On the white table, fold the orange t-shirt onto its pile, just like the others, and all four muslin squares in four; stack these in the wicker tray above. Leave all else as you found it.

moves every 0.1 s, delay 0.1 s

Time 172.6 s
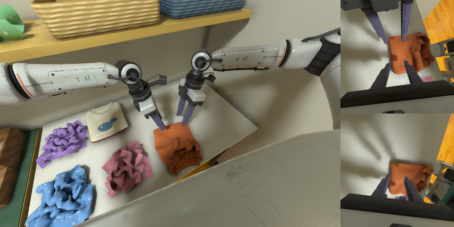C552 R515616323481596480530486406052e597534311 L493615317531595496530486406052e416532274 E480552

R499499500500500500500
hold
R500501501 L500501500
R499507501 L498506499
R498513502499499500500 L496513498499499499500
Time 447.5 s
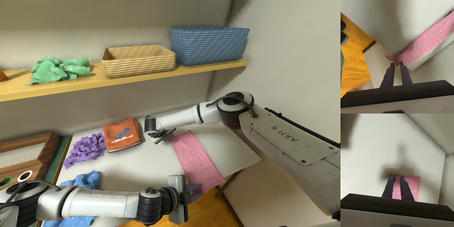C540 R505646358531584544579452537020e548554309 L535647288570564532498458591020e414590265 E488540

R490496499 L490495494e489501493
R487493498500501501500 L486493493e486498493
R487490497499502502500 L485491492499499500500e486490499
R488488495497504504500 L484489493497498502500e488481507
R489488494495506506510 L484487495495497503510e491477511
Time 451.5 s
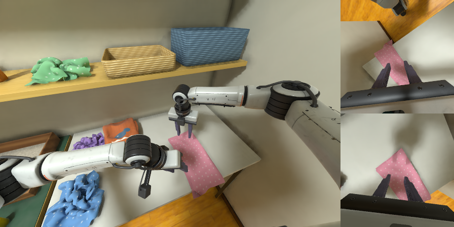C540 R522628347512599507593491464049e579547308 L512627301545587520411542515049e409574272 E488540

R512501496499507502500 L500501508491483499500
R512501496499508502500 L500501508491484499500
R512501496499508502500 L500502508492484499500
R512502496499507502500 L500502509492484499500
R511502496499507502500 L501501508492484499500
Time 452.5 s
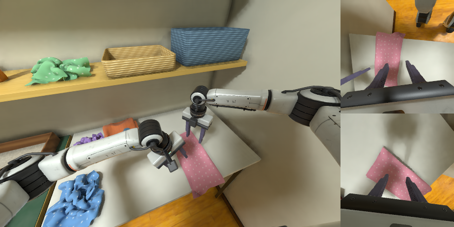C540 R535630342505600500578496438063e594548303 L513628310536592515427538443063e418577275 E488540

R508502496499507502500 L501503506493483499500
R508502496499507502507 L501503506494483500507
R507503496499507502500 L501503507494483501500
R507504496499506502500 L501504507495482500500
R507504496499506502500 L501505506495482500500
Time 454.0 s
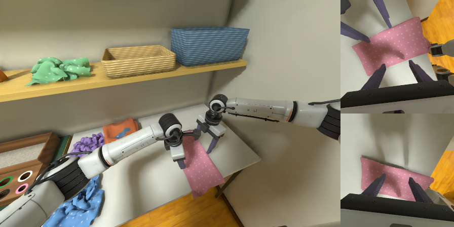C540 R546638336492600496548500412084e608552294 L516638320520597511515508401084e436583277 E488540

R503507497499506502500 L503508504495483500500
R503505498499504501500 L502507503496487500500
R502504498499503501500 L502505502497491500500
hold
R500500500500501500500 L500500500500499500500
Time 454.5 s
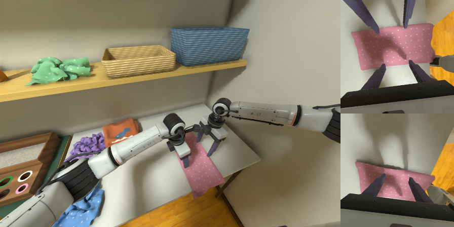C540 R547641334489599495540500408084e611554292 L517641321517598508539500408084e442584276 E488540

L500500500
hold
R500501500 L500501500
R501505501e499499501 L501504501500500501500
R501509502500499500500e498499502 L501508501
R501512503 L501510502499499501500
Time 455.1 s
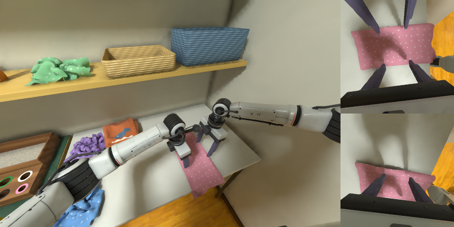C540 R547641335489599495540500408084e611553292 L517642321517598508540501408084e443584276 E488540

R502513503501499499500 L501513503499499501500
R502513503 L501512502500499501500
R501512502500499499500 L500511500500499502500
R501510501 L500509501
R500508500 L501508501
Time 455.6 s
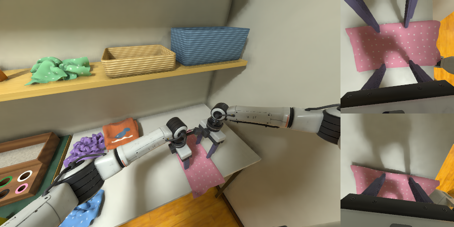C540 R548648336490599495542499409084e609555294 L518648322514599507541501409084e446584276 E488540

R500507499 L500506500
R500506500 L500505499
R500504500 L500504499
R500503500 L500505499
hold
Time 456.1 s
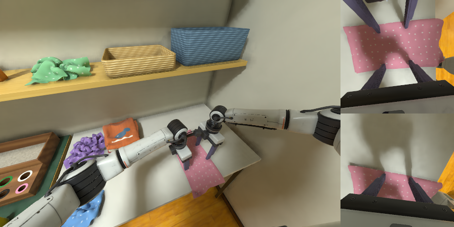C540 R548651336491599496542500409084e608557294 L518651323514599507541501409084e447585276 E488540

hold
R501503500500500500490 L499505500500500500492
R501503500500500500490
R501503500499500500490
hold
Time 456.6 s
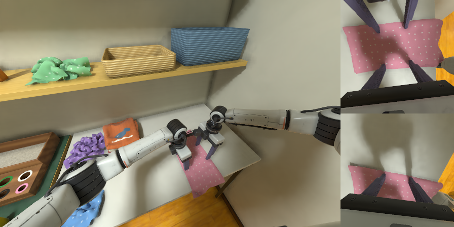C540 R548651336491599496542500409084e608557294 L518651323515599506541500409084e447585276 E488540

hold
R501503499500500500503
R501503499500500500495 L499504501501500501493
hold
hold
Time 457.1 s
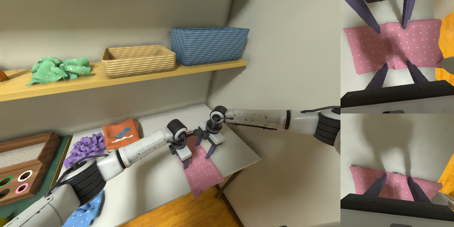C540 R548651336490599496542501409077e608557294 L518651323515599506541500409069e447585276 E488540

hold
hold
hold
R501503500499500500491 L499505501500499501492
hold
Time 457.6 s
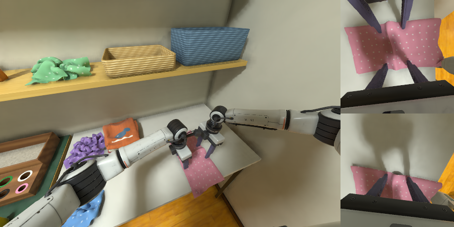C540 R548651336490599496542500409070e608557294 L518651323514599506541500409069e447585276 E488540

hold
L499504501501500500500
hold
hold
R501503499500501500494 L498504501501500501493
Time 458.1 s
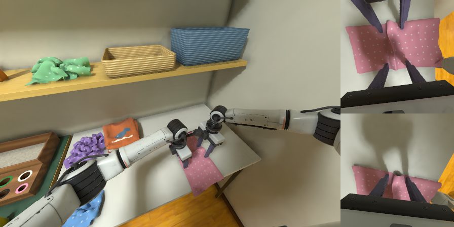C540 R548651336490599496542500409061e608557294 L518651323515599506541500409061e447585276 E488540

hold
hold
hold
R501503500499500500492 L498505501500500501493
hold
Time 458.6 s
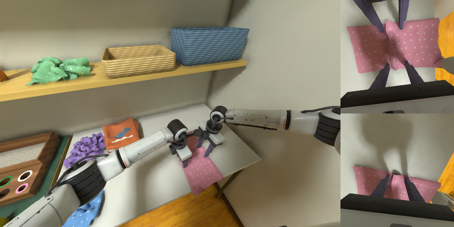C540 R548651336490599496541501409055e608557294 L518651323514599507541500409055e447585276 E488540

hold
hold
R501503500500500499494 L498504501501499500492
hold
hold
L499505501500500501500
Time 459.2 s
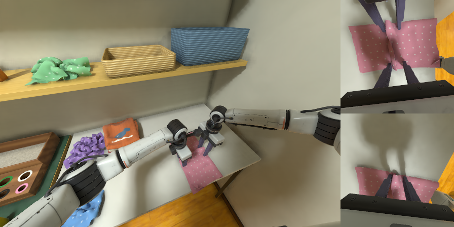C540 R548651337491600496541500409041e608557294 L518651322515599507541500409040e447585276 E488540

R501503499499500500492 L498505501500500501493
hold
hold
hold
R501503499499500500493 L498504501501500501493
hold
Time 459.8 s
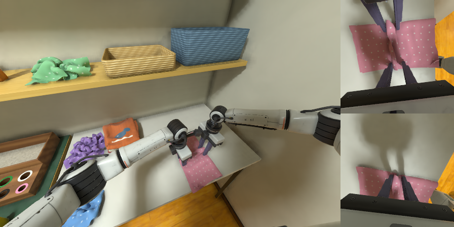C540 R548651337491599496541500409033e608557294 L518651322514599506541500409034e447585276 E488540

hold
hold
R501503500500500500493 L498505501500500500492
hold
R502503499 L498505501500499501500
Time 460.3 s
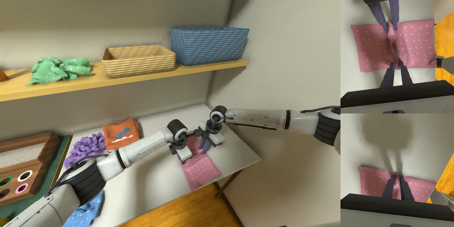C540 R548651337490599496541501409020e608557294 L518651323515599507541500409020e447585276 E488540

hold
R502503500499500500492 L498505501500500501492
hold
hold
hold
R501503500500500499494 L498505500500500500495
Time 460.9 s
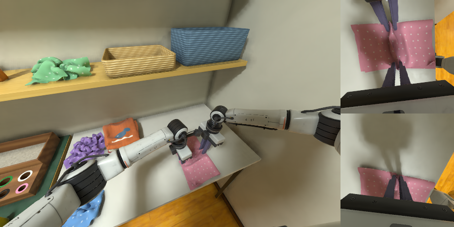C540 R548651336490599496541500409014e608557294 L518651323514599507541500409013e447585276 E488540

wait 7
R502504501
hold
hold
hold
hold
hold
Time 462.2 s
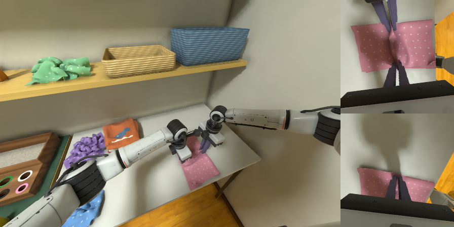C540 R548651336491599496542500409009e608557294 L518651323515599507541500409009e447585276 E488540

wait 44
R502500500 L499501499
R502496500 L499497499
R502490501500500500500 L499491500500499501495
R500486500 L499486500
R500485500500500500495 L500484500500500500500
R500484501 L500484501e500496501
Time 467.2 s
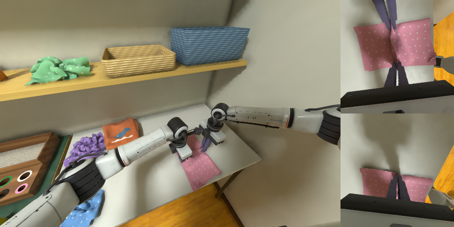C540 R549648336491599496542500409006e609555293 L518648322514599507541501409007e446584276 E488540

R500484500 L500485500
R500486499 L500486499
R500489500 L500488500
R500492501 L500492501
R500496500
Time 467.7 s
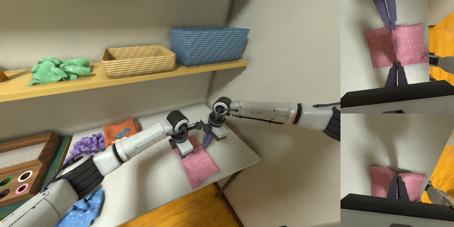C540 R549639336491599496541500409004e611552292 L518639322514599507541501409004e446582277 E488540

hold
L500500499
hold
hold
hold
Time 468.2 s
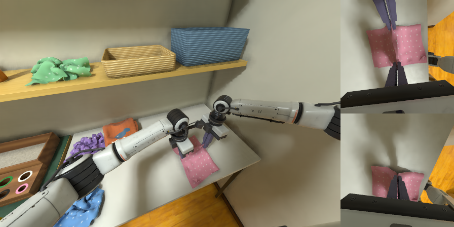C540 R549638336491599496541500409004e611552292 L518638322514599507541501409004e446581278 E488540

R500493500 L500493501
R499484500501500500500 L500484501501500500500
R498477501501500501500 L499477501502500500500
R498473501501500501500 L497473501502500500500
R497473501502500501500 L496473502502500500500
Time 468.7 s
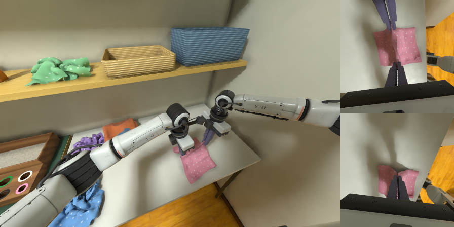C540 R548632336490599497541501409004e612550292 L518632323514599508541502409004e445579279 E488540

R495475502503500501500 L494475502503501501500
R490476503504501502500 L489476503505501502500
R484477504506502503500 L484477506507501503500e487494502
R479479505508501503500 L478479507508502503500
R475482506508501504500 L475482508508502503500
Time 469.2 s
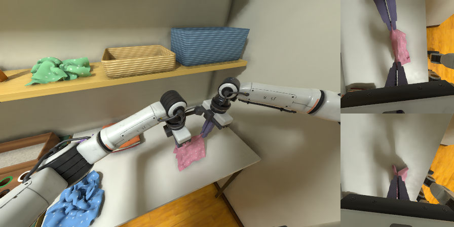C540 R544618338487599505540509409004e613545291 L513618324512598517540511409004e440574281 E488540

R474488507507502504500e494495506 L474487509507502503500
R475494506507502503500e493495506 L474494508507502503500
R475498506508501503500 L474498508507502503500
R474499507508501504500 L474499509508502503500
R474499507508502504500 L473499509508501503500
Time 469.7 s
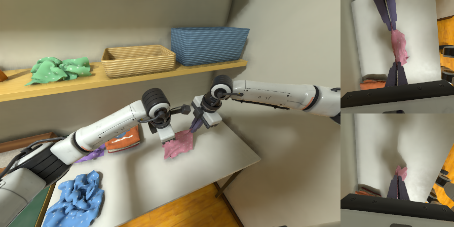C540 R530612341481596519536525410004e609543294 L499612329508595531535526410004e428572280 E488540

R473500507508502503500 L472500509507501503500
R472501508508502503500 L472501510507502503500
R472501508507502503500 L472501510507502503500
R477500506506501503500 L477500507506501503500
R485500504504500502500 L484500505504501502500
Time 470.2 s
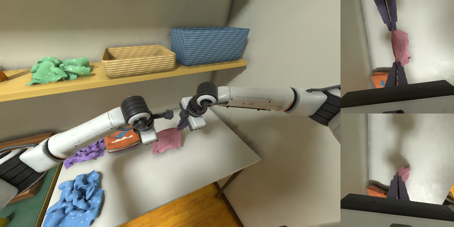C540 R513612346477591535531541414004e602545299 L482612335504589545531542414004e414572276 E488540

R493500501502500501500 L492501503
hold
R500500500
hold
hold
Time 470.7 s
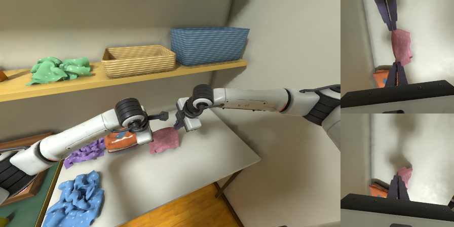C540 R510612347475590537530543415004e599546301 L479612336504588547529544415004e410572274 E488540

L500499500501500500500
hold
hold
hold
hold
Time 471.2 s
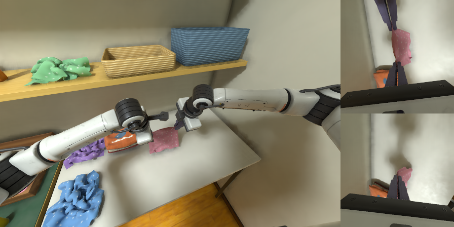C540 R511612347475590537530543415004e599546301 L479612336504588547530544415004e410572274 E488540

hold
hold
hold
hold
hold
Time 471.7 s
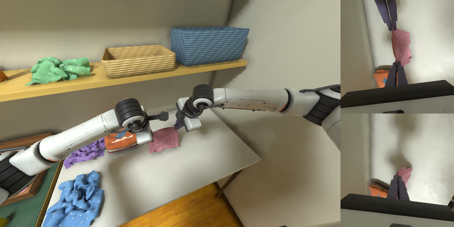C540 R511612347476590537530543415004e599546301 L479612336504588547530544415004e410572274 E488540

hold
hold
R497506503501500500500 L497506503
R495512506 L495512505501500501500
R495517503502500501500e495506502 L495517503
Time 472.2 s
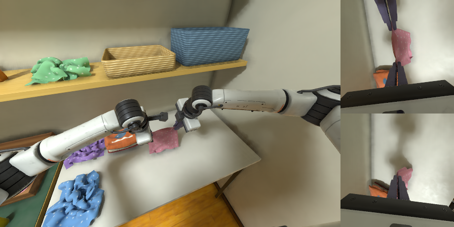C540 R510614348476589538530544415004e598547301 L478613337503588547529545415004e410572274 E488540

R498518497e499505500 L497519498502500500500
R502518488502500501500 L501519489502500500500
R505518481 L505517481502500501500
R506518479 L506517479e500515492
R506518481 L506518481
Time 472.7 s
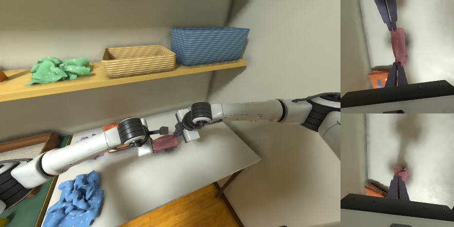C540 R510624342475588540530546417004e599551300 L478623332502586550529548417004e408577270 E488540

R505518482 L505519482
R505518482 L505519482
R506519482 L505519482
R506519483 L506519482
R506518483e507519491 L506519483
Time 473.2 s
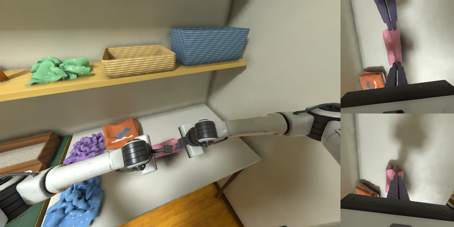C540 R513634332475588540530546417004e603556298 L481634322502586550529548417004e408584266 E488540

R506519483e508522489 L506518483
R507519483e509522487 L506519483
R506517483501500500500e508521487 L506518484
R505514487e506517489 L505514487
R503510492e504512492 L503510491
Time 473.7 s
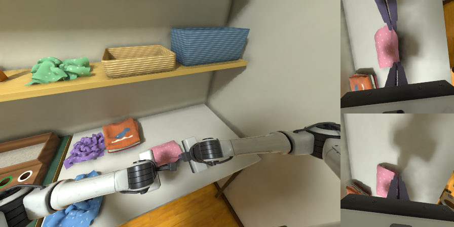C540 R516643323475588540530547417004e606568292 L484643313502586550529548417004e410590262 E488540

R502505496 L501505496
hold
L500500499
hold
R500500499
R502499497498500499500 L502499497498500499500
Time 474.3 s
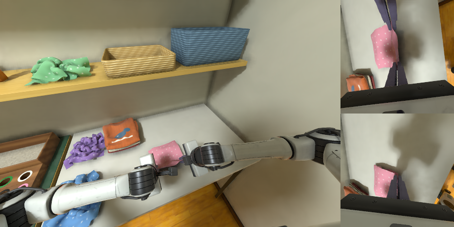C540 R517646321475588540530547417004e607571289 L485646311502587550529547417004e410592261 E488540

R504498493495500498500 L504498493495500498500
R506496490493500498500 L506496490493500498500
R507496488492500497500 L507496488492500497500
R508497486491500496500 L508497486491500497500
R508497486491500497500 L508497486491500497500
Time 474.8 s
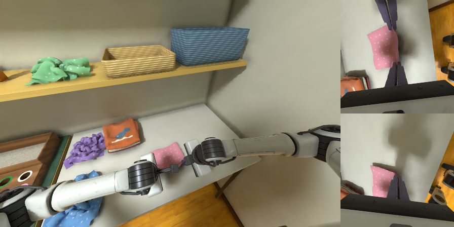C540 R520645316478593530532536412004e608569290 L488644306506592540531536412004e411592262 E488540

R508497486491500497500 L507497486491500497500
R508498485492501497500 L507498486492500497500
R507498485492500497500 L507499485492500497500
R507499486492500497500e500495502 L507499485492500497500
R506499490494500497500e499494503 L506499488494500498500
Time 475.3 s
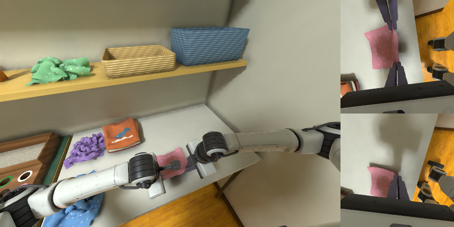C540 R524643308483597515533520408004e609566290 L492643297512596525532520407004e412592262 E488540

R504500493496500498500 L504500492496500499500
R502500496
R501500498499500500500 L500500499499500500500
hold
L500500500
